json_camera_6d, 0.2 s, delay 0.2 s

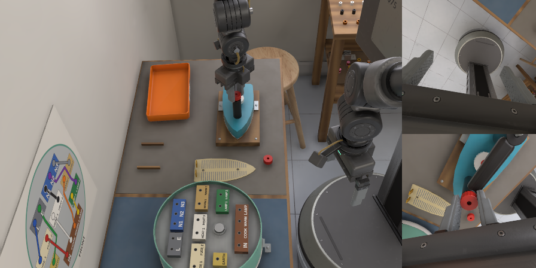R 102 -117 1369, 9 62 78, 73 -58 37, 26. L 308 95 1012, 10 62 78, -27 -74 62, 110. Base. Camera 1930, -10 -62 -78
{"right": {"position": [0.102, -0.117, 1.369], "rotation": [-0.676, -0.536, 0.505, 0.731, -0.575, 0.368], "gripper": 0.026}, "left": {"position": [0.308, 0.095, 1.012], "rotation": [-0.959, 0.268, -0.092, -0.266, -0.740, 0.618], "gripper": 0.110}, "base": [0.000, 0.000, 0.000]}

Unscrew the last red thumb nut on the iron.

{"right": {"position": [0.105, -0.116, 1.369], "rotation": [-0.982, 0.186, -0.021, -0.158, -0.765, 0.624], "gripper": 0.015}, "left": {"position": [0.309, 0.095, 1.011], "rotation": [-0.959, 0.268, -0.093, -0.266, -0.740, 0.618], "gripper": 0.110}, "base": [0.000, 0.000, 0.000]}
